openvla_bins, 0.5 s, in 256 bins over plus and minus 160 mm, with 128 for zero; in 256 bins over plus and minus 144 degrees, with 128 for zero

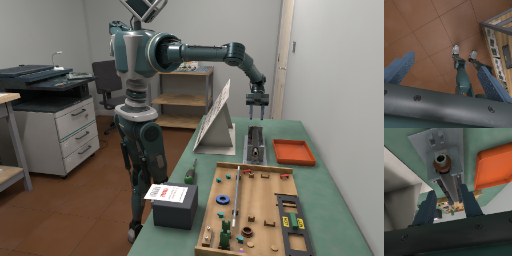R 319 -54 1315, -13 94 -32, 98 6 -21, 41. L -211 -421 1872, 1 94 35, 62 27 -73, 110. Base. Camera 532, -1 -94 -35

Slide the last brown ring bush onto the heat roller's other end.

128 128 128 128 128 128 95 128 128 128 128 128 128 255 111 114 128
